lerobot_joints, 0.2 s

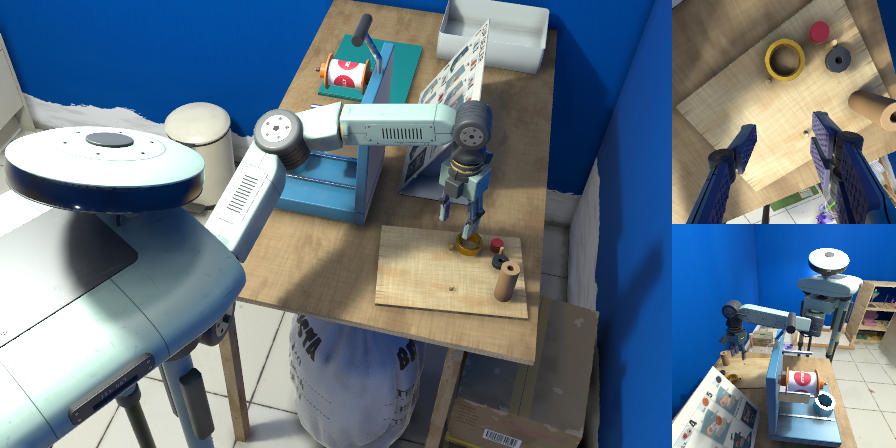R joints -24 113 84 79 68 98 -60, 760 -183 149, 1 -3 -100, 5 -100 3, 52. Torso joints 617. Base. Camera -166 -694 1196, 51 47 -72, 69 -72 2
{"j1.pos": -24.5, "j2.pos": 113.2, "j3.pos": 84.1, "j4.pos": 78.8, "j5.pos": 67.6, "j6.pos": 97.9, "j7.pos": -60.5, "grip.pos": 44, "t1.pos": 617.0, "forward.pos": 0.0, "left.pos": 0.0, "turn_left.pos": 0.0}

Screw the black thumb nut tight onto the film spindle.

{"j1.pos": -15.0, "j2.pos": 110.3, "j3.pos": 90.7, "j4.pos": 68.8, "j5.pos": 70.7, "j6.pos": 96.5, "j7.pos": -65.2, "grip.pos": 44, "t1.pos": 616.9, "forward.pos": 0.0, "left.pos": 0.1, "turn_left.pos": 0.0}
